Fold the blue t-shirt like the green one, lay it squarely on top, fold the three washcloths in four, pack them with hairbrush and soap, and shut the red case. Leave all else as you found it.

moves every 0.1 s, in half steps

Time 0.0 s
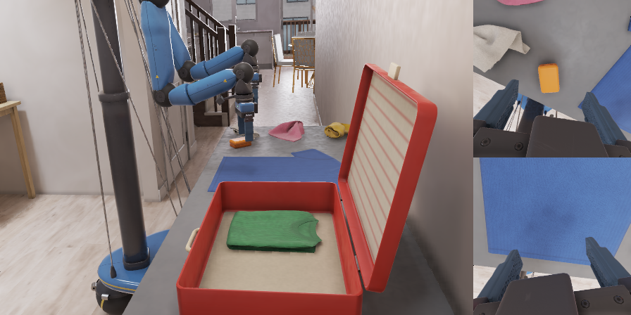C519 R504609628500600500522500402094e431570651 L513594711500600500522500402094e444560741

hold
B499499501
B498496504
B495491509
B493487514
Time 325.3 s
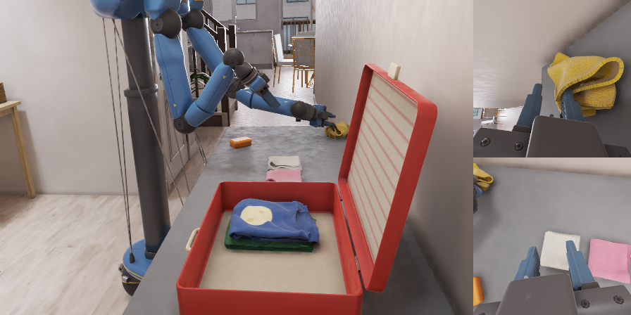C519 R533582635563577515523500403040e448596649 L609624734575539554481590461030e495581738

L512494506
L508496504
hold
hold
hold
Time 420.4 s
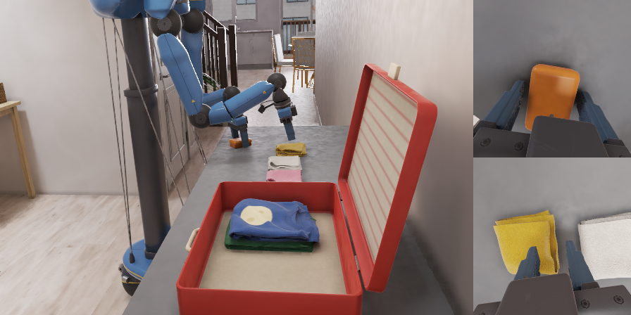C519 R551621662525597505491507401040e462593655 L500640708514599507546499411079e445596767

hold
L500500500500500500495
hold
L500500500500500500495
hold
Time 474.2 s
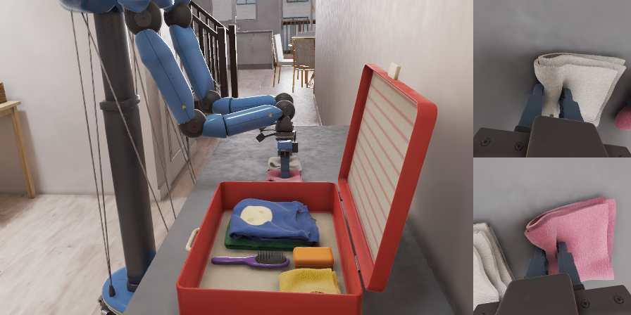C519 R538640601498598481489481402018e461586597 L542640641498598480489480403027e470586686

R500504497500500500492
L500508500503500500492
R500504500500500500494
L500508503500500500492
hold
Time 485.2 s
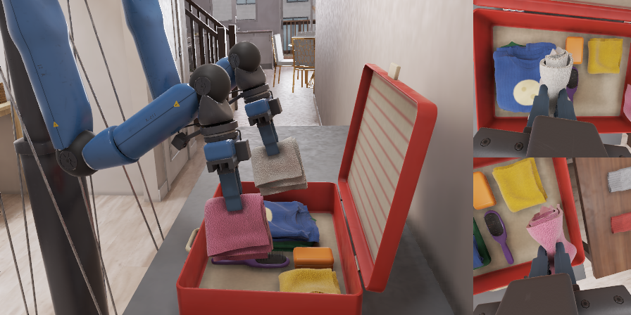C519 R496587432515598484481487403012e418564459 L520580493527595486475493403014e452561548

R473542470495494514500 L498500531
R482546476491494514500 L498500531
R492548479485498513492 L497500530500498500500
R495556484482500513500 L497500532
R497560485482500513500 L498500534500498503500
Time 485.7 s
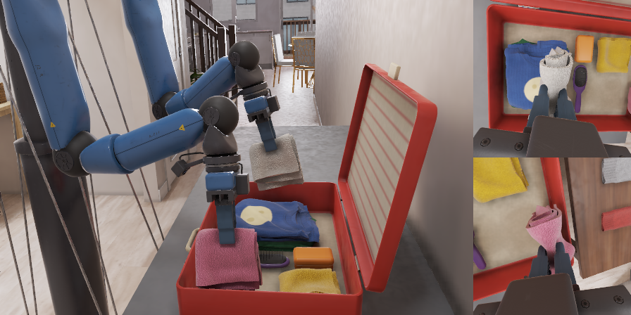C519 R492602425502596473487474404012e416564459 L519580502526596486477492403014e449562553

R500552490484500509500 L499498528
R502538496488500507500 L498500521
R500520497 L498500511500498500500
hold
L499498498500500500500
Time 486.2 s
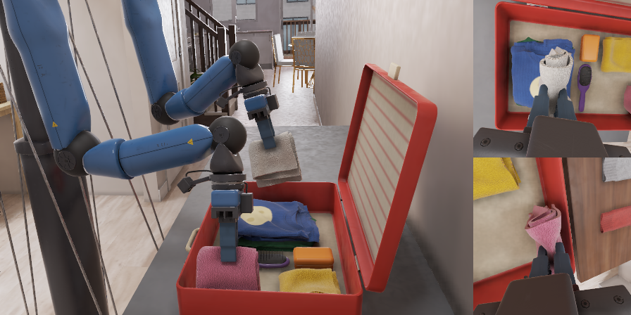C519 R492609424498594467488467406011e416564460 L519580506525596486478492403014e448563555

R498500501498500501500
hold
hold
hold
R500498500
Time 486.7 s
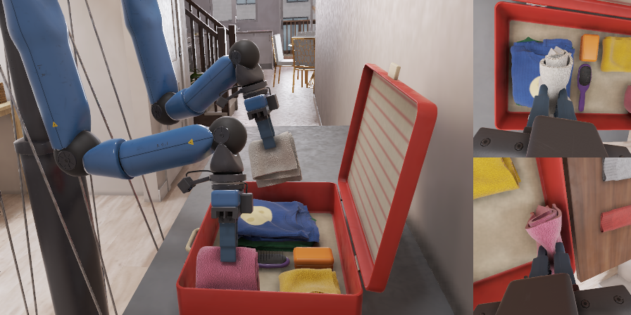C519 R492609424497594467488466407011e416564460 L519580506525596486478492403014e448563555

hold
R500498500 L500500503
L501500504
hold
hold
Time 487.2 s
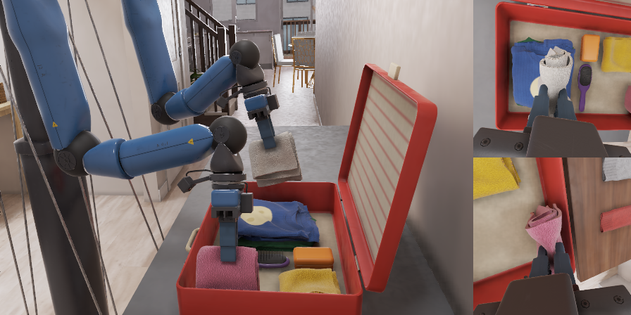C519 R492609424497594467488466407011e416564460 L519580506525596486478492403014e448563555

hold
hold
hold
hold
hold
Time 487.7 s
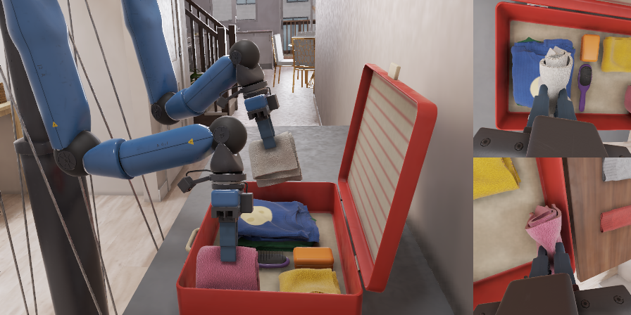C519 R492609424497594467488466407011e416564460 L519580506525596486478492403014e448563555

hold
hold
hold
hold
hold
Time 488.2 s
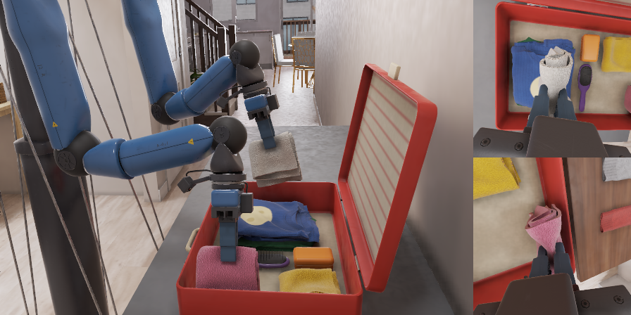C519 R492609424497594467488466407011e416564460 L519580506525596486478492403014e448563555

hold
hold
R500508500494498502500
R501520502490498503500
R500528507485500503500
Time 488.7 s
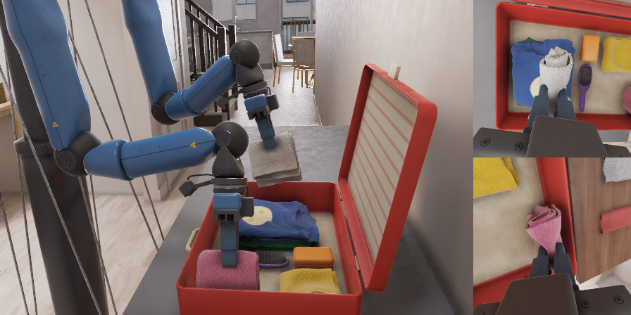C519 R492612425496592462489462408011e416564460 L519580506525596486478492403014e448563555

R501532512482500503500
R503528520484500502500
R503524530487500502500
R503522535488500501500
R503522535490500500500
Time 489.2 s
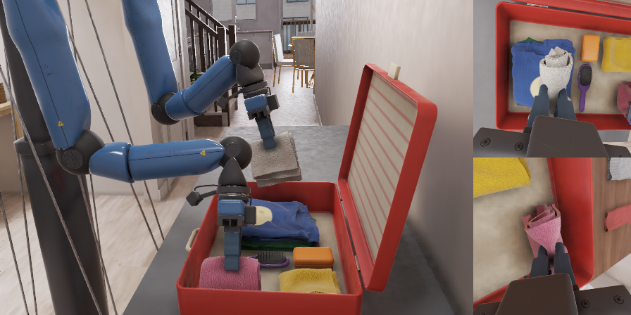C519 R493620432494586450490450414011e417564462 L519580506525596486478492403014e448563555

R503522535493500500500
R503524535496500501500
R503526535
R502526533498500501500
R504528532500500500500
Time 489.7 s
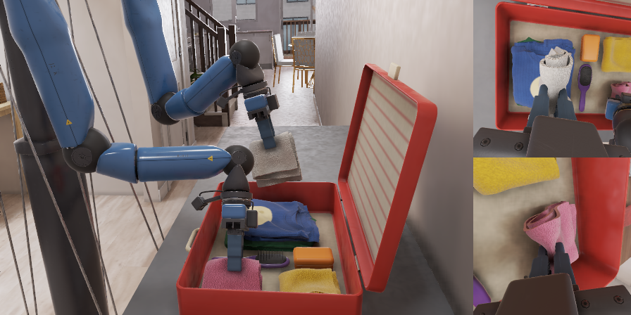C519 R494627441494585448490447416011e419564463 L519580506525596486478492403014e448563555

R504530532504500499500
R504532532507500500500
R501532529
R502526523504500499500
R503518518506500498500
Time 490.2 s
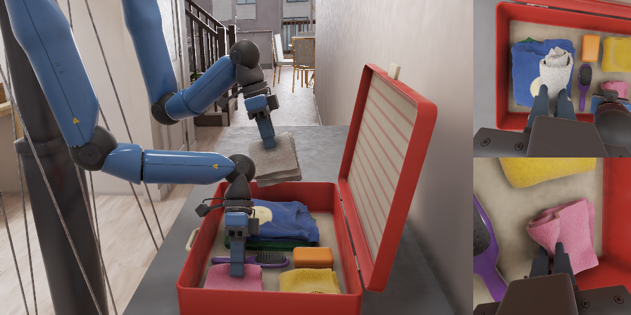C519 R495635449494588452489452413011e422563465 L519580506525596486478492403014e448563555

R502508509
hold
hold
R499500498506500501531
R499502498510500500500
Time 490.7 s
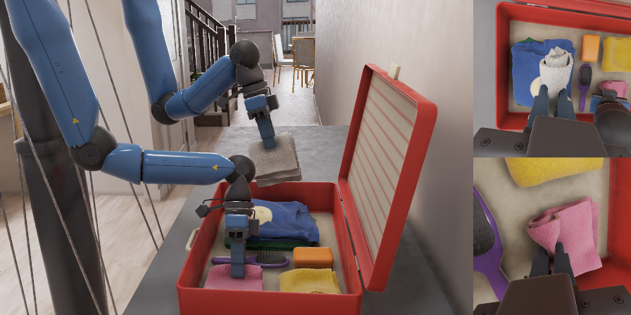C519 R495636450495589455489455411011e422563465 L519580506525596486478492403014e448563555

R497502500513500498500
R498500501518500497500
R501500504519500499500
R500498507519500499500
R500494510520500497500
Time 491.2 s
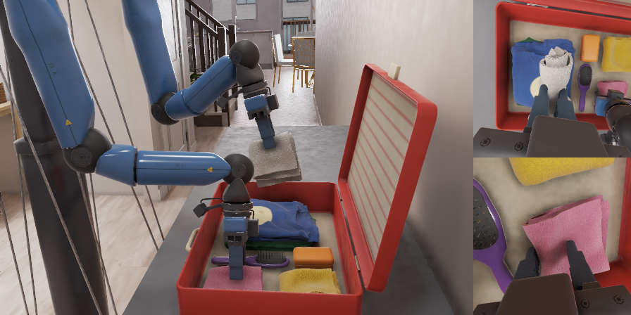C519 R495636451496596471489471405042e419564463 L519580506525596486478492403014e448563555

R501490512520500497500
R501478512519500496500
R502466509517500493500
R499460506511500492500
R498458501508500494500
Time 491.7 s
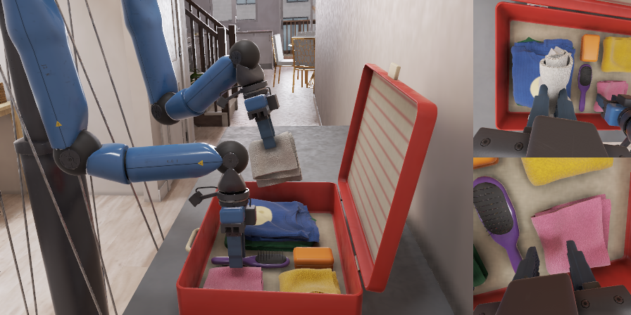C519 R495628453502599486488486402042e415564462 L519580506525596486478492403014e448563555

R498456497506502495500
R500454493504502495500
R498454491504502495500
R498456487504502495500
R497454485502502493500
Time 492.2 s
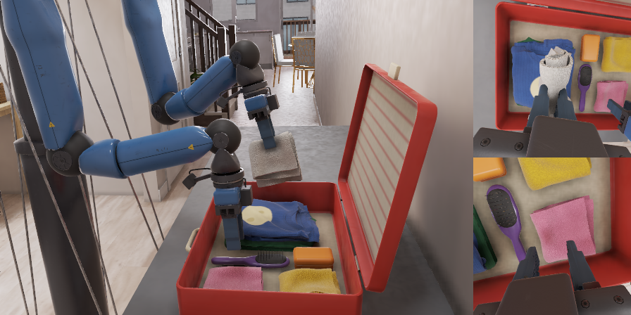C519 R495615451508599490485491402042e411565462 L519580506525596486478492403014e448563555

R497452482504504495500
R496452478504504495500
R497450475504502495500
R495450474502502496500
R497450472502502496500
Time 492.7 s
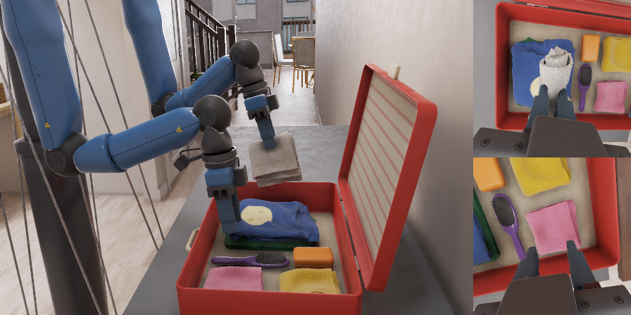C519 R494601444512599493482495402042e410565461 L519580506525596486478492403014e448563555

R497458475502502496500
R499470481502502496500
R498486491
hold
R500500500
hold
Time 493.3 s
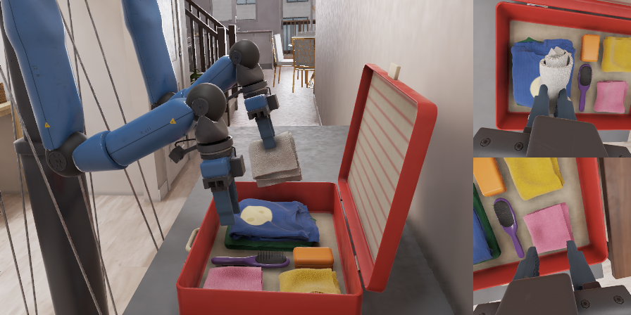C519 R493596441515599494481497402042e411565461 L519580506525596486478492403014e448563555

R500498497 L499498498
R504490482502502496500 L495500494
R510478463505506494500 L493500483498500501500
R517468443506512491500 L489502471498498504500
R522460429508514487500 L485502459
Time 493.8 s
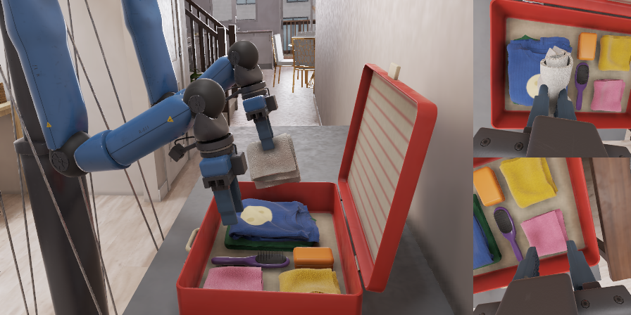C519 R496592433519598496476501403042e415564459 L518580503524596486479491403014e449563554

R524460425509514486500 L483504453498500504500
R525460429509516486500 L482504451498500504500
R522462439509516486500 L481502447498498504500
R520464446508514487500 L478502444498498504500
R519468451507512490500 L476504441496498505500
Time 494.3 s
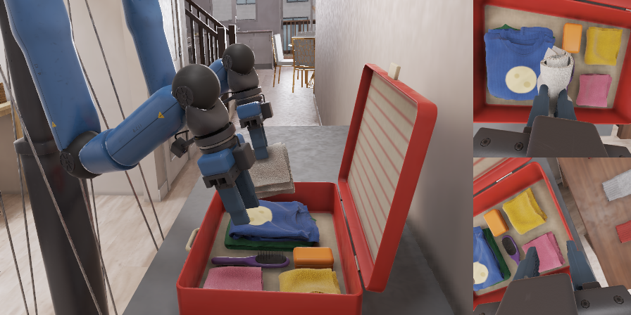C519 R502581415532595502464514408042e423562451 L513581488521597485480489403014e451561548

R517470455506510491500 L474502435496498505500
R516470461506510491500 L470502425498498507500
R517472463506510491500 L468502419498498507500
R516474464504510492500 L466504416496498505500
R515474467504508492500 L466504413495498506500
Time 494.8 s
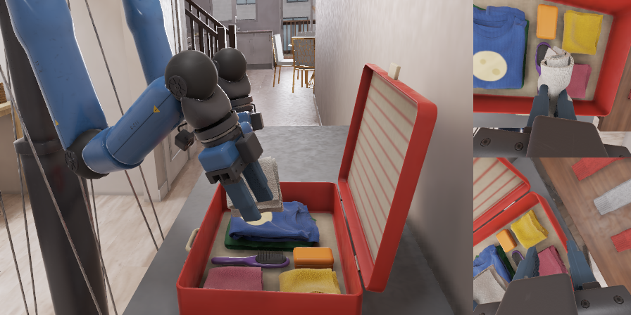C519 R507573403540592503456522413042e429560444 L504583467516597484483486402014e453558537

R513476471506508491500 L467504415496498508500
R511478472507510492500 L469504418498498507500
R511480474507510492500 L471506424496498505500
R511482477504508492500 L476510431495498506500
R507486480502506493500 L481522437490500510500
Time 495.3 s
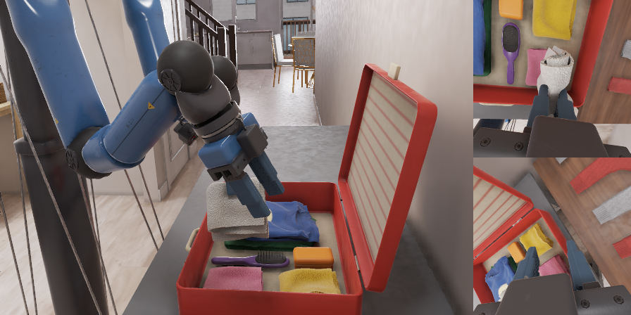C519 R510567395547588505451530418042e432558438 L496585445510598482486483402014e455551524

R508486484502504496500 L484536442484502512500
R507488485502504496500 L486554448482502513500
R505492486502504496500 L488568454482502513500
R503494490 L491562464484500509500
R502494496502502499500 L495546476488500507500
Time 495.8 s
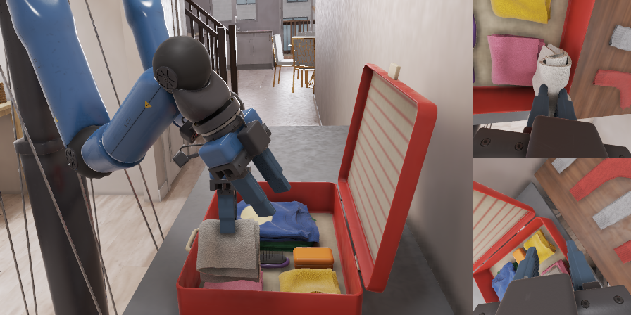C519 R512565391550586505450534421042e433556435 L492600431499595468488468406014e456549520

R502496499 L497524490
hold
hold
R498500501
L500500500
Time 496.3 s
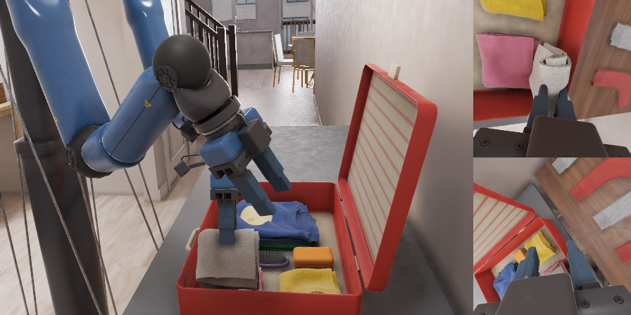C519 R512564391551586505449534421042e434556435 L492603429498594466488466407014e456549520

hold
R498502501
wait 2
R500498500
hold
L500504500497500502500
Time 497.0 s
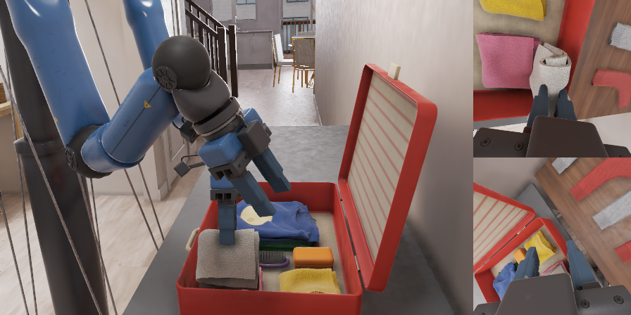C519 R512565391551586505449534421042e433556435 L492603429498594466488465407014e457549520

L502512499494500502500
L504522502490500503500
L504528505484500505500
L503528510481500504500
L501526519484500502500
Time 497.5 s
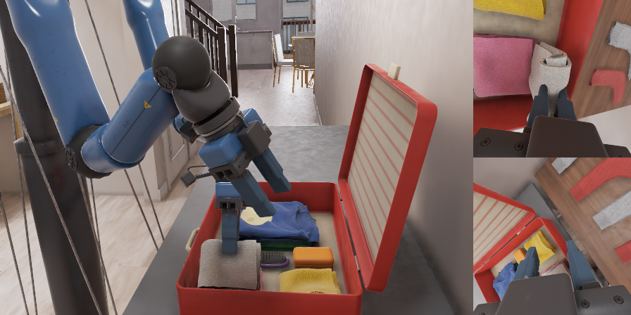C519 R512565391551586505449535421042e433556435 L493610431494589454489454412014e456552526

L503522525487500502500
L504518529488500501500
L504518532491500502500
L503520530494500502500
L503522530496500501500
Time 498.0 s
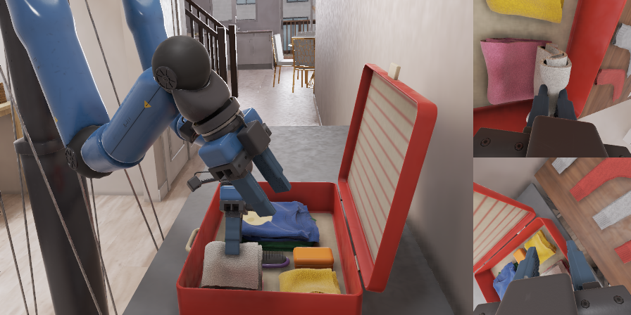C519 R512565391551586505449535421042e433556435 L494616439493585447490447416014e454557535

L503522530
L503524530497500500500
L503524528
L503526528503500500500
L503528528504500499500
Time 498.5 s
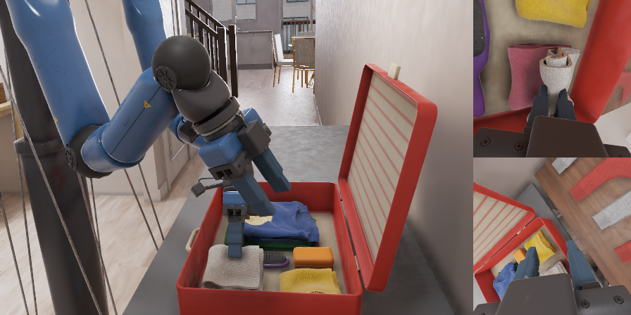C519 R512565391551586505449534421042e433556435 L495623447493585447490447416014e452559541

L502530526506500498500
L502532523509500498500
L503528520507500500500
L502522516506500501500
L500514510504500499500
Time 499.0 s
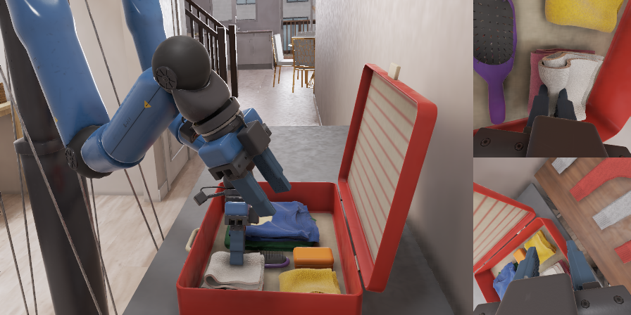C519 R512565391551586505449534421042e433556435 L495630453494588453490452413014e452559542

hold
hold
L500500500
hold
L500500500503500500530
L500500500507500500500
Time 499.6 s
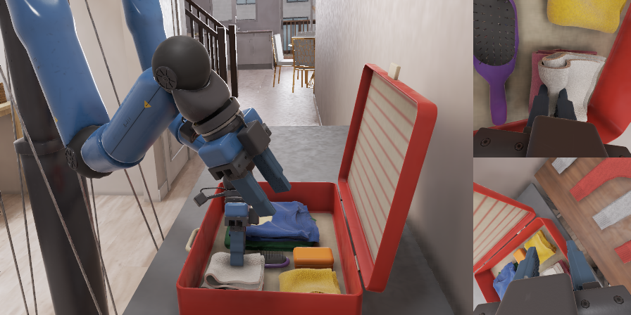C519 R512565391551586505449534421042e433556435 L495631453494589454489454412014e452559542

L500500500512500499500
L500502500516500498500
L501502502518500497500
L501500504518500497500
L500498510519500499500
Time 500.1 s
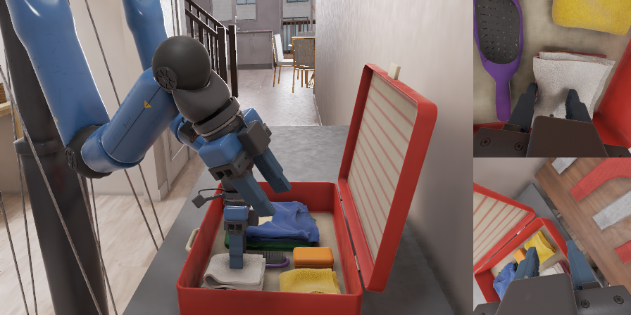C519 R512565391551586505449534421042e433556435 L496631453496595469489468406044e453557537

L501492512519500499500
L501486512519500496500
L502476509518500494500
L500466507515500494500
L498460507511500494500
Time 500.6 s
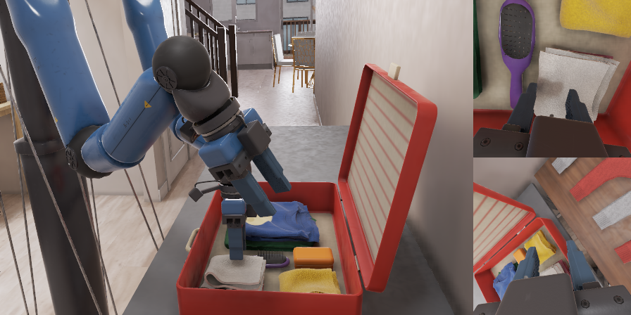C519 R512565391551586505449534421042e433556435 L496625456500599484488484402044e454556533

L498458507508500497500
L497456510506500498500
L496454511
L496454511502500499500
L497452512502500499500
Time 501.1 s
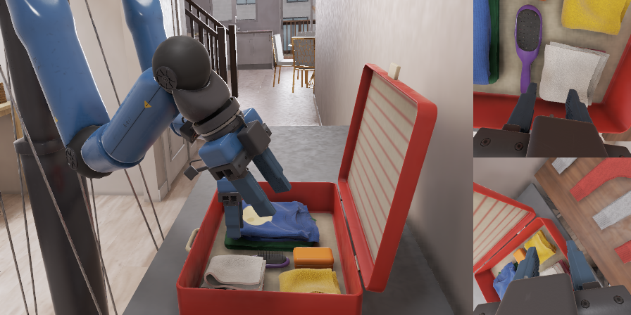C519 R512565391551586505449534421042e433556435 L495612459502599488487488402044e452557534

L495450514502500499500
L495450516503500500500
L493448518504500499500
L493446520
L491444522
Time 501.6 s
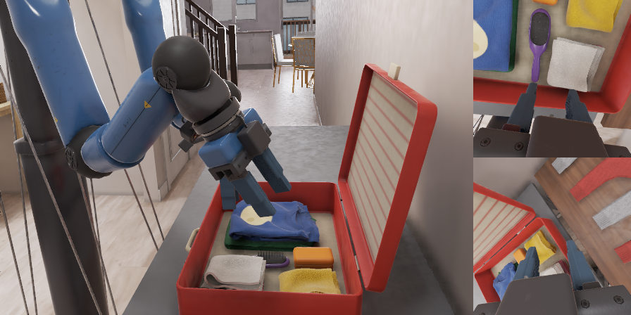C519 R512565391551586505449535421042e433556435 L493597464503599490487490401044e451558536

L494448519502500499500
L495460516
L496476511503502500500
L499490506
hold
